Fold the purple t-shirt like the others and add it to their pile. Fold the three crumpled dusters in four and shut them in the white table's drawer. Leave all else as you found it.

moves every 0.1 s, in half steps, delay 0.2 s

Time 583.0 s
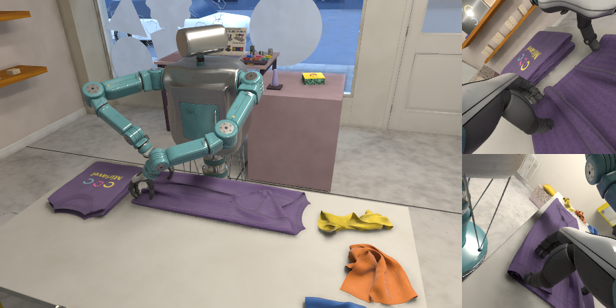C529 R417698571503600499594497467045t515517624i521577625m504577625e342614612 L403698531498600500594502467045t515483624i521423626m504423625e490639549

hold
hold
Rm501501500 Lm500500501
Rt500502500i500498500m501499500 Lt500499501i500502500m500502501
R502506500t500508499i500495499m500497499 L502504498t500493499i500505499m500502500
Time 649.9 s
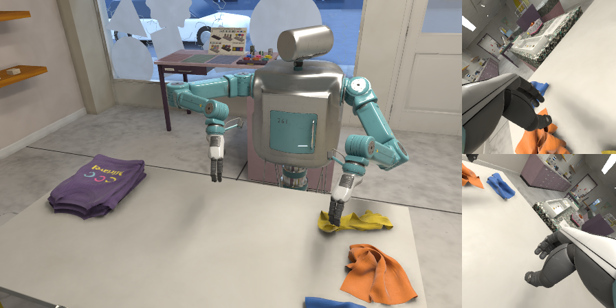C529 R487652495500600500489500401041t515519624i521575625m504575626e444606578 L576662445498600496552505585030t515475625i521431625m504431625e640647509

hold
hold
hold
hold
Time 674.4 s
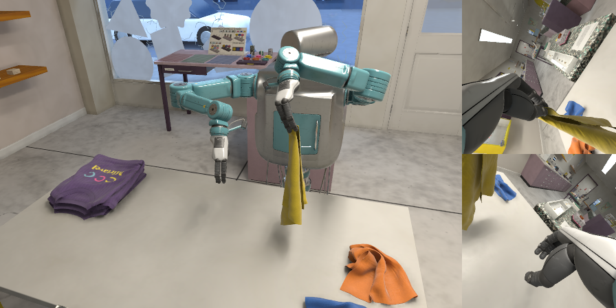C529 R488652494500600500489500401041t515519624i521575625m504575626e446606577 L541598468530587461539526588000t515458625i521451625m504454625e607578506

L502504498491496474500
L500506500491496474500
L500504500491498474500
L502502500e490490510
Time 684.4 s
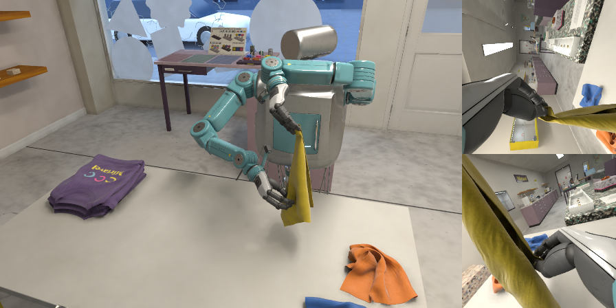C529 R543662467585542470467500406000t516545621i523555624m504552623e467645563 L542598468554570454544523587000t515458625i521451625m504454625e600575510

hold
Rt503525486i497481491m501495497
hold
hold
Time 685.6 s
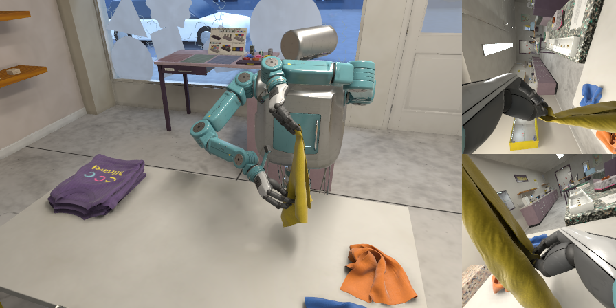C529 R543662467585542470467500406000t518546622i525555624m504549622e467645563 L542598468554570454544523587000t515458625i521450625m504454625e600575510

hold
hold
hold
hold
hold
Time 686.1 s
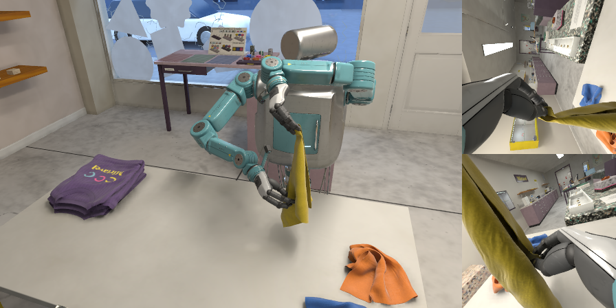C529 R543662467585542470467500406000t518546622i525555624m505549622e467645563 L542598468554570454544523587000t515458625i521450625m504454625e600575510

R482494503502502508500 L504500494502500510500
R462486505501504518500 L508500486505500520500
R454482504501504522500 L513500484507500522500
R456484504501504522500e470462505 L513500484507502522500
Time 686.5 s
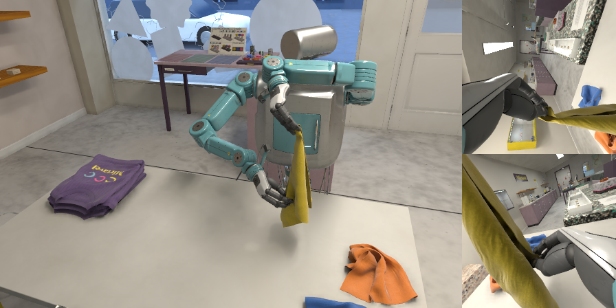C529 R540661467583546469466499406000t518546622i525555624m505549622e466644564 L543598467551573455543524587000t515458625i521451625m504454625e601575510

R456484504501504522500e472460505 L513500484505502524500
R456482504501504522500 L511500484505502524500
R458482507501502522500 L510504486505502524500
R458480505501502522500 L510506486507502522500
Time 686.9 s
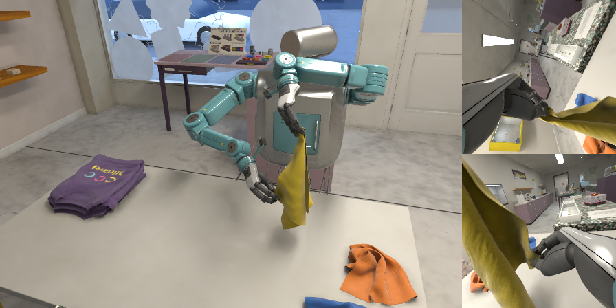C529 R530658468574559467464494407000t518546622i525555624m505549622e460636565 L545599464537583458539527588000t515458625i521451625m504454625e608577506

R460478503501504522500 L509506484507500522500
R460478503501504522500 L508508486507500524500
R460476505501504522500 L508510486505502524500
R462474505501502522500 L508510486505502524500
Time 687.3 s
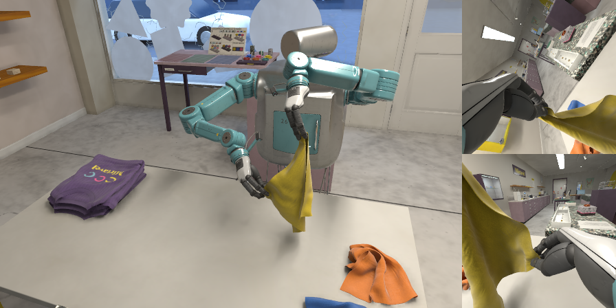C529 R519653469561572466463488408000t518546622i525555624m505549622e455628567 L546601460519591463535529589000t515458625i521451625m504454625e617581502

R462474503501502522500 L506510486507500524500
R462474501501504522500 L504512486507500522500
R464474503501504522500e492466502 L504514486505502522500
R466472503501504522500e492464502 L504516488505502524500
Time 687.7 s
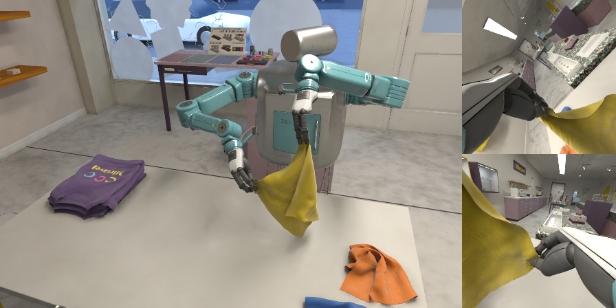C529 R510648470547581465463483409000t518547622i525555624m505549622e453622568 L547603458503594467530530590000t515458625i521451625m504454625e623586500

R466472501501504522500 L504516488505502524500
R466472501501504522500 L504516488507502524500
R466470501501504522500 L502516488507502524500t505465481
R470468501501504522500 L500518488507500524500e526524497
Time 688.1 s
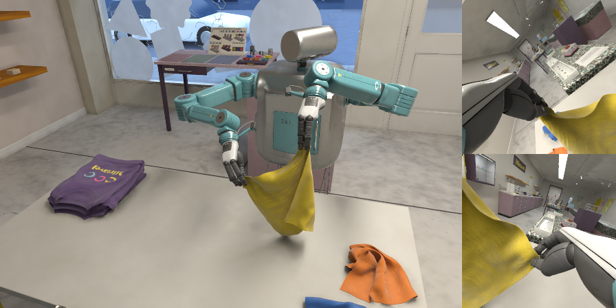C529 R503643470534587465463478410000t518547622i525555624m505549622e452616568 L547606455488595471527532591000t515458625i521451625m504454625e628591498

R470468501501504522500 L498520488505500522500e528522499
R472468499501504522500 L498522490505502522500
R472468499501504522500 L498522490505502524500
R474468499501504522500 L498524490507502524500
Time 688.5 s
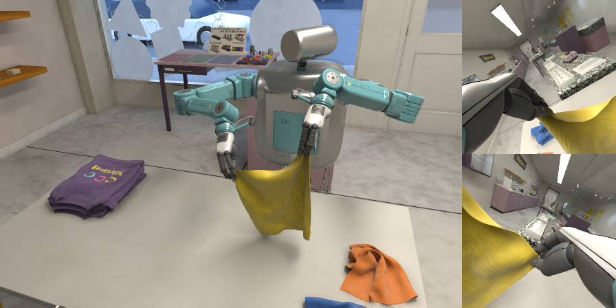C529 R496637470519592465465473411000t518547622i525555625m505549622e451611568 L547610453472593475522531592000t515458625i521451625m504454625e634596498

R474468499501504522500 L494524490507502524500
R474466499501504522500 L492522490505502524500
R476466497501504522500 L492524492505500524500
R478466497501504522500 L492526492507500524500
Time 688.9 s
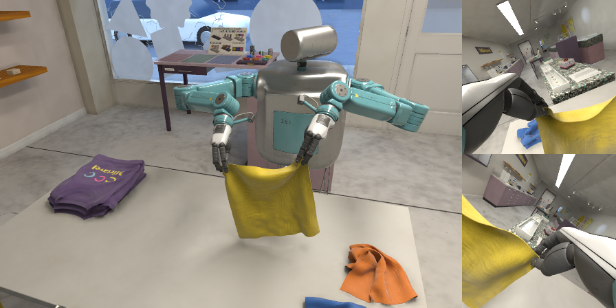C529 R489629470501594465467467411000t518547622i525555625m505549622e452604567 L545615451454586481517530594000t515458625i521451625m504454626e640605497

R478464497501502522500 L490526492507502524500
R480466497501502520500e508472494 L492524492505502522500
R488480498500502512500e504482498 L496514496504500514500
Re500492502
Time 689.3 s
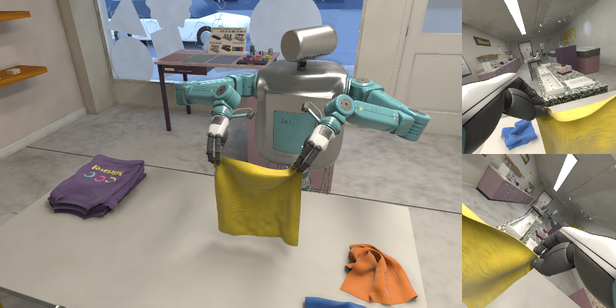C529 R484622470487593466470464412000t518547622i525555625m505549622e453600566 L543620450441579485514528595000t515458625i521451625m504454626e642611498

L498500500
R498500502
hold
hold
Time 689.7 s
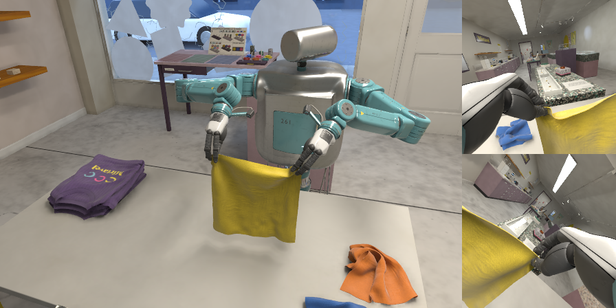C529 R483621470483593466471463412000t518547622i525555625m505549622e454598566 L542621449438577486512528595000t515458625i521451625m504454626e643614498

hold
hold
hold
hold
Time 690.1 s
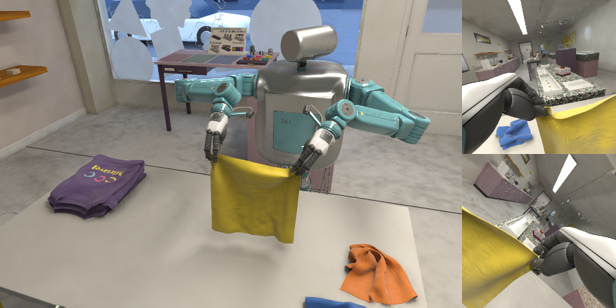C529 R483621470483593466471463412000t518547622i525555625m505549622e454598566 L542621449438577486512528595000t515458625i521451625m504454626e643614498

hold
hold
hold
hold
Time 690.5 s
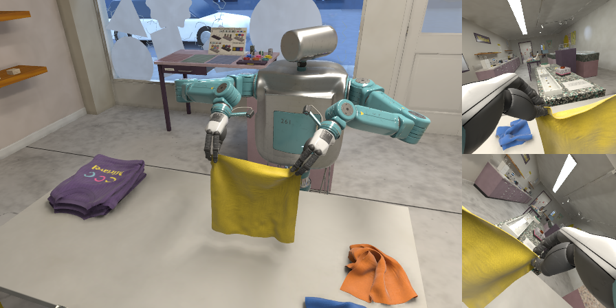C529 R483621470483593466471463412000t518547622i525555625m505549622e454598566 L542621449438577486512528595000t515458625i521451625m504454626e643614498

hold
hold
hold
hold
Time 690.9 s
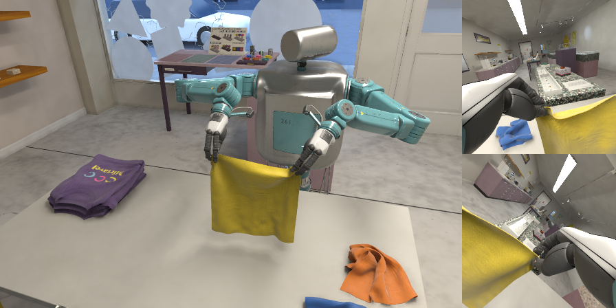C529 R483621470483593466471463412000t518547622i525555625m505549622e454598566 L542621449438577486512528595000t515458625i521451625m504454626e643614498

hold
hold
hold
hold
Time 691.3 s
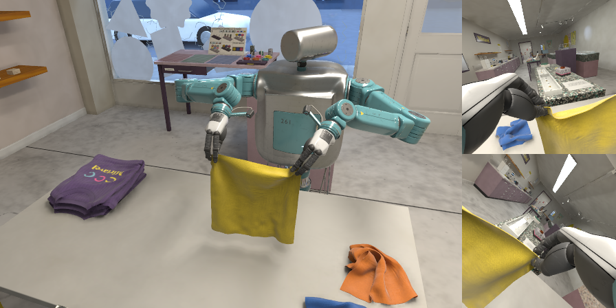C529 R483621470483593466471463412000t518547622i525555625m505549622e454598566 L542621449438577486512528595000t515458625i521451625m504454626e643614498

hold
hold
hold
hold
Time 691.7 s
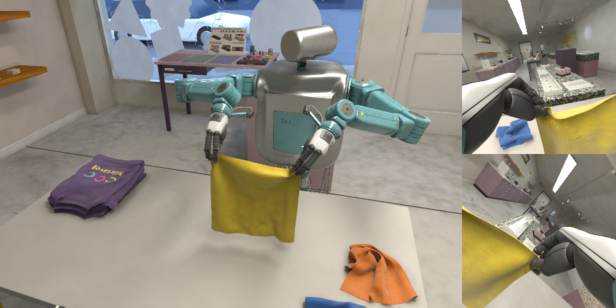C529 R483621470483593466471463412000t518547622i525555625m505549622e454598566 L542621449438577486512528595000t515458625i521451625m504454626e643614498

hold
R491508484498500502500 L493508484498498500500
R481514469496500502500 L485514469496498502500
R477518463494500502500 L479518463496498502500
R477516463494500502500 L479516463494496502500
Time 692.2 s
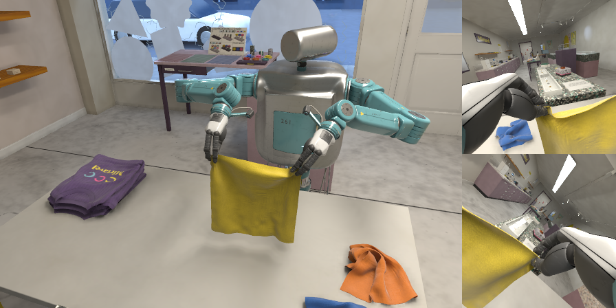C529 R482621469483592466471462412000t518547622i525555625m505549622e454598565 L542621448438577485512529595000t515458625i521451625m504454626e642614498

R481518469494500502500 L483518467494496502500
R483522475494500502500 L487522474496496502500e484508499
R488530488 L492530486e492508500
R496536500502500500500 L498534500502500500500
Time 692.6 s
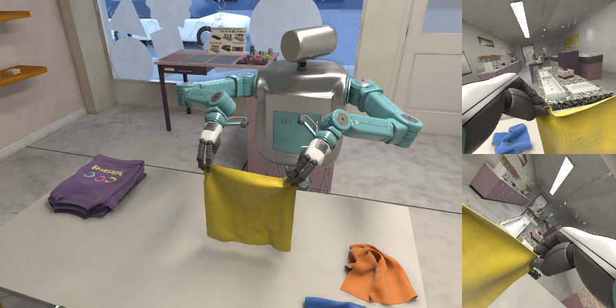C529 R477625460482591462472458414000t518547622i525555625m505549622e456602563 L537626439437575480509532594000t515458625i521451625m504454626e635617497

R504540510 L504540510504502500500
R507540516504500498500 L507542516502504500500
R507540524504500498500 L509540524502502500500
R509536528 L509536528504502498500
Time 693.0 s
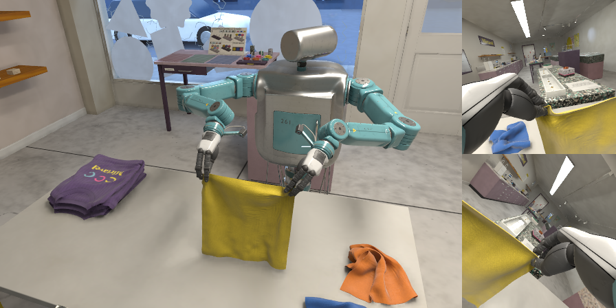C529 R476632460481591462472458414000t518547622i525555625m505549622e455605563 L537632439437576481509531595000t515458625i521451625m504454626e636620498

R511532530504500498500e490506514 L511532530
R511532532e490504514 L511530532502502500500
R511530532 L511532532504502500500
R511532532504500500500 L511532532
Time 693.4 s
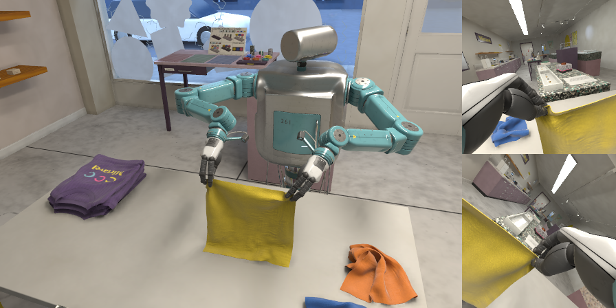C529 R479641467483592465471461412000t518547622i525555625m505549622e452608567 L539641446438576484511529595000t515458625i521451625m504454626e641625500

R511530532504500498500 L511530532502502498500
R511530532504500498500 L513530532502502498500
R511530532504500498500 L511530532504504500500
R513532532 L511532532e520510509
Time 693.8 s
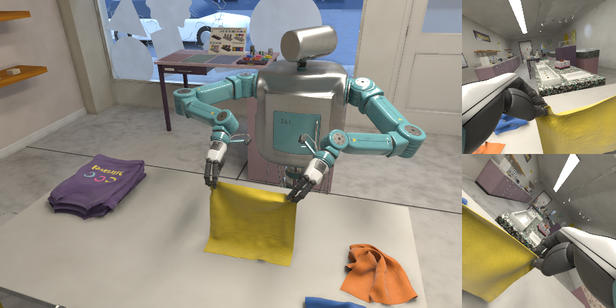C529 R481647473483593466471463412000t518547622i525555625m505549622e450611569 L541647452438577485512528595000t515458625i521451625m504454626e644628501

R513532532504500500500 L511530532504502498500
R511530532504500500500 L511530532
R511530534504500498500 L511530532504502498500
R511528534504502498500 L511530534
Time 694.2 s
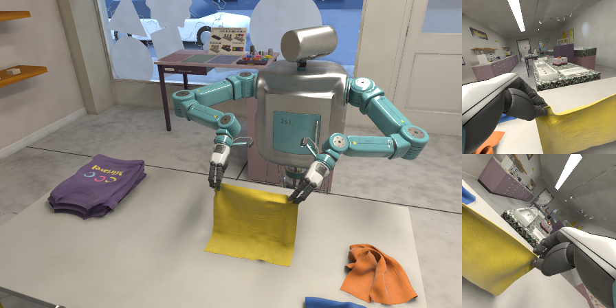C529 R483653480484593468471465411000t518547622i525555625m505549622e449614572 L544653459438578488514526596000t515458625i521451625m504454626e649631503

R513528532504500498500e496504510 L513528534504502500500
R513528532504500498500 L513528532504504500500
R511526532504500498500 L511528534
R511530534506500498500 L511530534504502498500
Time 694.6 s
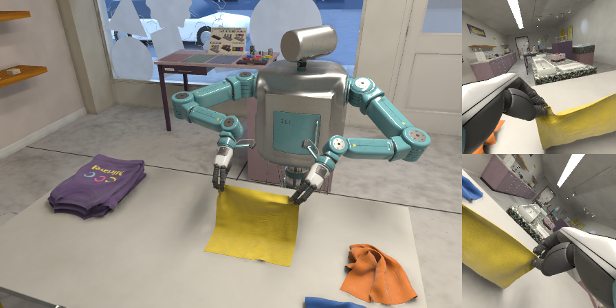C529 R486660488485595471470468410000t518547622i525555625m505550622e447616575 L547660467439578491516523596000t515458624i521451625m504454626e653635506

R511530534 L511528534504502498500
R511528534504500500500 L511528534504504498500
R513528534504500500500 L513528532
R511526532504502498500 L513528532502502498500
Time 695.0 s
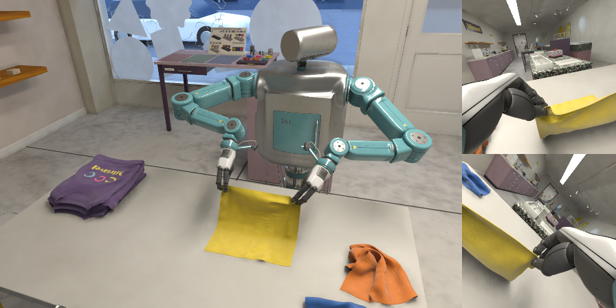C529 R489667496486595474470471409000t518547622i525555625m505550622e446620578 L549667475439579494518521596000t515457624i521451625m504454626e656639509

R511528532504500498500 L511528534504502498500e514508510
R511528534506500498500 L511528534504502500500e514508510
R513528534 L513528534504502500500
R513526534504500498500e500508506 L513528534504502498500
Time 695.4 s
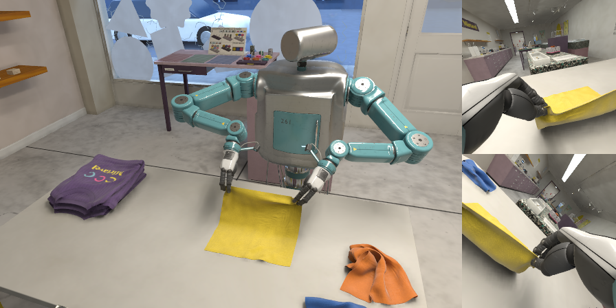C529 R491673503487596477469474409000t518547622i525555625m505550622e446622580 L552672482440580497520519596000t515457624i521450625m504454626e659641511

R513526536504500498500e498506508 L511526536504502498500
R513524538504500498500 L513524536
R513524538504500498500 L513524538502504500500
R513522538504500500500 L515524539504504498500
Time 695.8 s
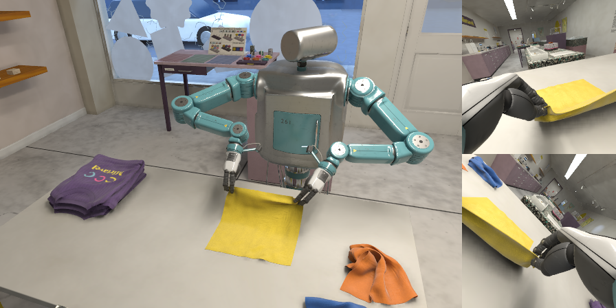C529 R494677510488597479469476408000t518547622i525555625m505550622e446624581 L554678489440580499521516596000t515457624i521450625m504454626e661643514

R515524539504500500500 L513524538
R513524538504500498500 L513522538504502500500
R513524538504500498500 L513524540504502500500
R513524540504502498500 L515524539502502498500e512506514
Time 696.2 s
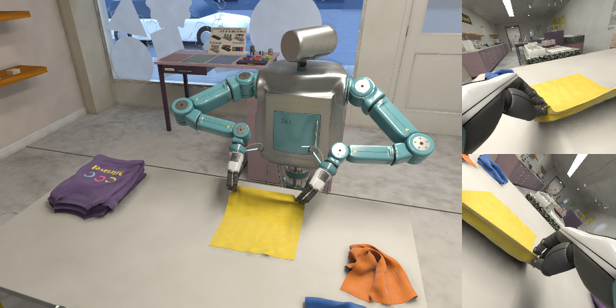C529 R497683519489598482469479407000t518547622i525555625m505550622e446628584 L557683498441581502523514596000t515457624i521450625m504454626e665647519

R515524539504502500500 L515524539502502498500e512506512
R513522536504500500500 L513520536504502498500
R509512522e500504502 L507514522
R502504508 L502504508
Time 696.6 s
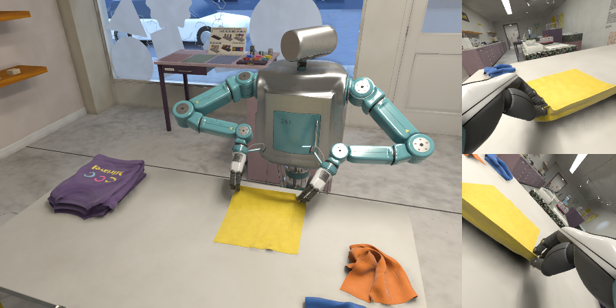C529 R500688527489598484468482407000t518547622i525555625m505550622e446631586 L560688506442581504524512596000t515457624i521450625m504454626e667648521

hold
hold
hold
L500500500
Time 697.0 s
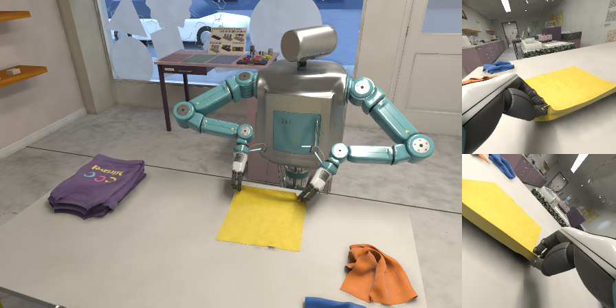C529 R501689530489598485468483407000t518547622i525555625m505550622e446632586 L561689509442581506525511596000t515457624i521450625m504454626e668649522

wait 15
R496488488502500498500 L496490490502502500500
R493476474506498498500 L493480480504502498500
R491470468508498498500 L493476476504502496500
R491470468506498498500 L493478478504502496500
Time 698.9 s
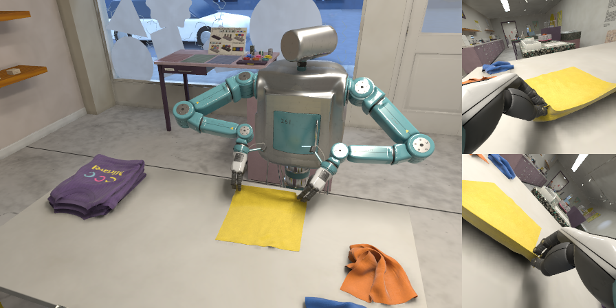C529 R500688528490599486468484407000t518547622i525555625m505550622e446631586 L560688507442581507526510596000t515457624i521450625m504454626e668648522

R491470468506498498500 L493476478504502496500
R489470468506498496500 L493476478506500496500
R489472468506498496500 L493478476506500494500
R491474468506498498500e500474486 L491480476506502494500
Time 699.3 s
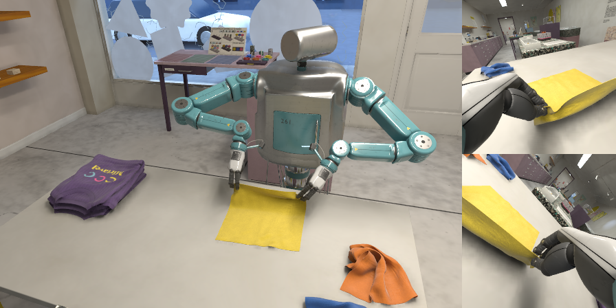C529 R498681521492599492470489405000t518547622i525555625m505550622e445626583 L559683503445583510527506596000t515457624i521450625m504454626e666644517

R491478466506498498500e503476484 L491482474504504496500
R489484466506498496500e502482488 L491486474504504496500
R489488466506500496500 L491490472506502496500
R487488466506500498500 L491492472506502496500
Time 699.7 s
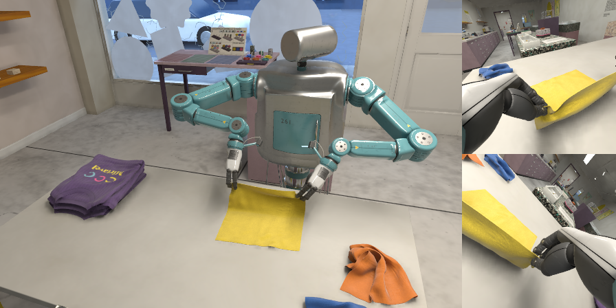C529 R496676513494600497471495404000t518547622i525555625m505550622e445620580 L557679497448584515529501596000t515457624i521450625m504454626e663639512

R489488464506498498500 L493492472506504496500
R489490464506498496500 L491492472506504496500
R489492466506500496500 L491494470506502496500e485480483
R487496466506500496500 L491498470506502496500
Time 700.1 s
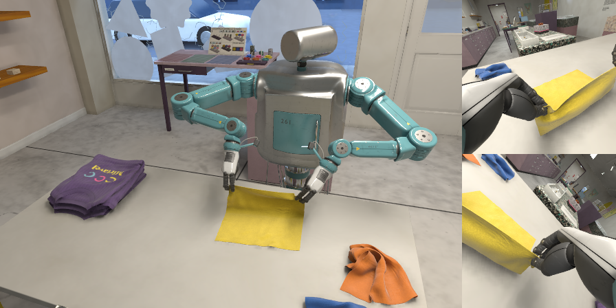C529 R494674507496600501471500404000t518547622i525555625m505550622e446618578 L555677492451585519531496595000t515457624i521450626m504454626e661637510

R489502464506500496500 L491502470506504496500
R489510464506500496500 L491506470506504494500
R489516464504498496500 L491512468506502494500
R489518464504498496500 L491514468508502496500
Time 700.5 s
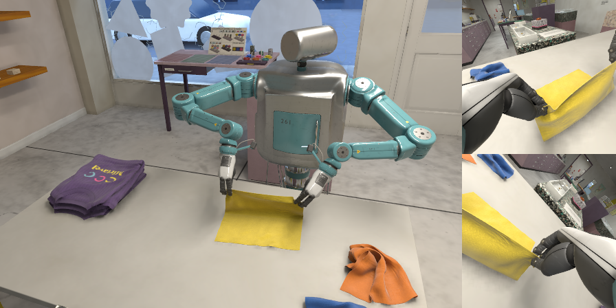C529 R491674498499600507472506404000t518547622i525555625m505550623e449618573 L553677485455586525533490594000t515457624i521450626m504453626e656633506

R489518464506500496500 L491514468506504496500
R489520464506500496500e515500478 L491514468506504496500
R491520466506498496500 L491516470506504494500
R489520466504498496500 L491516470506504494500
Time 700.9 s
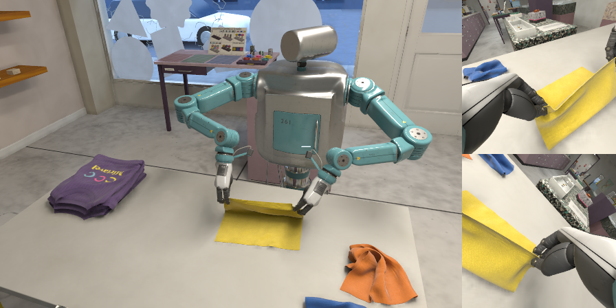C529 R489678491502599511473511404000t518547622i525555625m505550623e452619569 L551681478458585531535484592000t515457624i521450626m504454626e651632504

R489522468504500496500 L493516472506502496500
R491524472504500496500 L493518474506502496500
R491524474504498496500 L495520476506502496500
R491524474504498496500 L493520478506502496500
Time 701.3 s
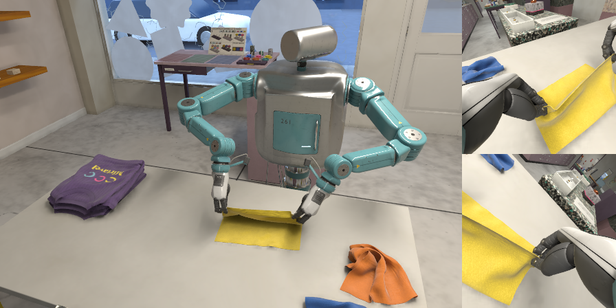C529 R487682485505599515474515405000t518547622i525555625m505550623e455620565 L550684473461585535536479591000t515457624i521450626m504453626e647632503

R493524474504500496500 L493522478506502496500
R493526474504500496500 L495522478506502496500
R493526476504498498500 L495520480506502496500
R493522478504498498500 L495518480506502496500
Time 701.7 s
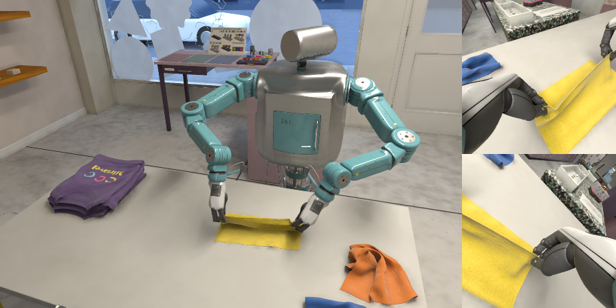C529 R485688478508598519475520405000t518547622i525555625m505550623e460623560 L548689467465584541538473589000t515457624i521450626m504453626e640634502

R493518482504500496500 L495518484504502496500
R494518486 L494516488502502496500
R496516488502500498500 L496514490502502498500
R496514490502500498500 L496512492502502498500
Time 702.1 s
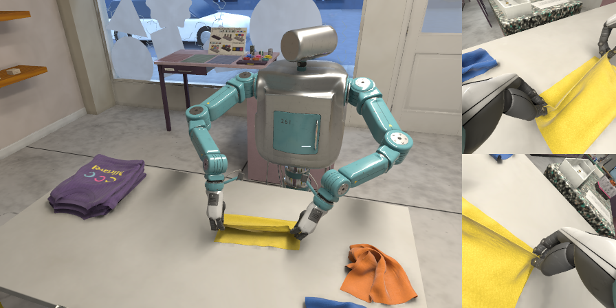C529 R484693475510597522477523406000t518548621i525555625m505550623e464626556 L547693464468584544538469587000t515457624i521450626m504453626e634635501

R498514490502500498500 L498512492
R498514492502500498500 L498510492502502498500
R498508494 L498506494
L498502498500500498500
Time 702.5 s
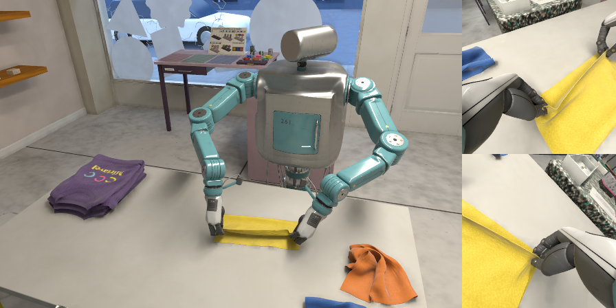C529 R484695473512597523477525406000t518548621i525555625m505550623e467627554 L547695463469583546539467586000t515457624i521450626m504453626e632635501

hold
hold
hold
hold
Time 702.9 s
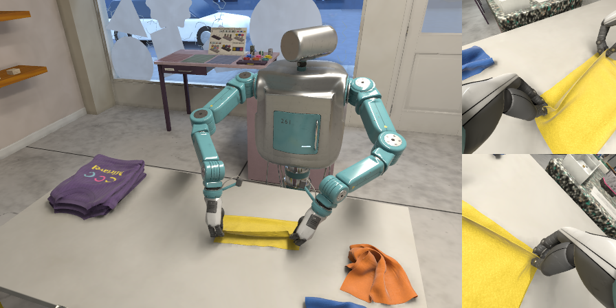C529 R484696472512597523477526406000t518548621i525555625m505550623e468628554 L546695462470584546539467586000t515457624i521450626m504453626e630636501

hold
R498500500
hold
R498500500502500500500
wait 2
R500500500494498502500t501521488i494482491m499495497 L500500500496496500500t504469484i497522489m501510493e506492498
R498500500490498504500t499509496i495489496m499500500 L500500500490494498500t503481492i498513494m500504496
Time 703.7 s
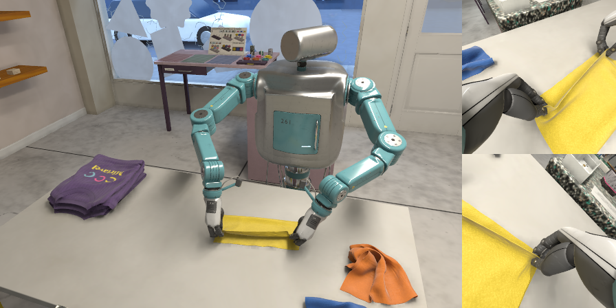C529 R483696472512596524477526406000t518548621i525555625m505550623e468628553 L546695462470584546539467586000t515457624i521450626m504453626e630636501

R496500500488498504500t497492501i495500499m499508502 L498500498486492498500t501500499i500496500m500492500
R498502498490498502500t497488503i494503501m500508503 L498500498486492500500t500501500i500498500m500495500
R496502496490500502500t498482503i497507500m500513502 L500500496486492500500t501509500i501494499m501490499
R498500496488500504500i498505501m500506502 L500500496486492498500t501506501i500499499m501495499
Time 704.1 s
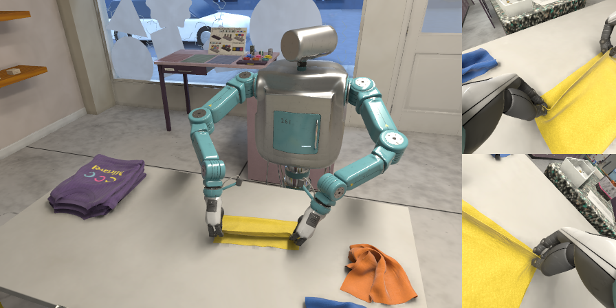C529 R483696472509598517478519404000t516545622i523557625m504554624e466628556 L546696462469587538534473590000t515457624i521446626m503450625e632634501

R500500494488500504500t500490500i499507500m500507500 L498500496486494498500t501510500i500493498m501492499
R498502494490500504500t500498500i500502500m500502500e492496506 L496500494484494499500t500504500i500497500m500497501
R498502494490498504500t501497500i500505500m500505500 L498502494484494499500t500507500i500493501m500493501
R500500492488498504500i500503500m500503500 L498502494486492500500t500503500i500497501m499497501
